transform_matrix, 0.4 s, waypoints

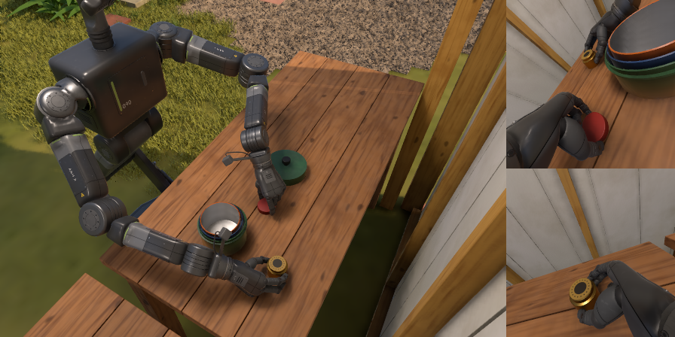R 709 -181 874, 28 78 -56, 94 -34 -1, 50, tips 15 13 124, 24 79 125, 6 77 125, -10 40 64, -21 39 58. L 571 4 866, 0 0 -100, -86 50 0, 35, tips 15 -12 124, 15 -80 125, 6 -44 65, -10 -41 58, -21 -40 52. Base. Camera 932 -595 1792, -38 56 -73, 84 54 -3
right matrix: 0.198 0.939 0.282 0.709 0.527 -0.344 0.777 -0.181 0.827 -0.005 -0.563 0.874; gripper: 0.050; thumb: 0.015 0.013 0.124; index: 0.024 0.079 0.125; middle: 0.006 0.077 0.125; ring: -0.010 0.040 0.064; little: -0.021 0.039 0.058
left matrix: -0.504 -0.864 -0.004 0.571 -0.864 0.504 -0.001 0.004 0.003 0.003 -1.000 0.866; gripper: 0.035; thumb: 0.015 -0.012 0.124; index: 0.015 -0.080 0.125; middle: 0.006 -0.044 0.065; ring: -0.010 -0.041 0.058; little: -0.021 -0.040 0.052
base: 0.000 0.000 0.000

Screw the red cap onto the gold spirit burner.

right matrix: 0.194 0.942 0.274 0.709 0.528 -0.336 0.780 -0.181 0.826 -0.007 -0.563 0.888; gripper: 0.035; thumb: 0.019 0.056 0.111; index: 0.022 0.055 0.120; middle: 0.006 0.056 0.119; ring: -0.010 0.040 0.061; little: -0.021 0.039 0.055
left matrix: -0.504 -0.864 -0.004 0.571 -0.864 0.504 -0.002 0.004 0.003 0.002 -1.000 0.866; gripper: 0.020; thumb: 0.016 -0.029 0.122; index: 0.017 -0.064 0.123; middle: 0.006 -0.045 0.063; ring: -0.011 -0.043 0.056; little: -0.021 -0.042 0.051
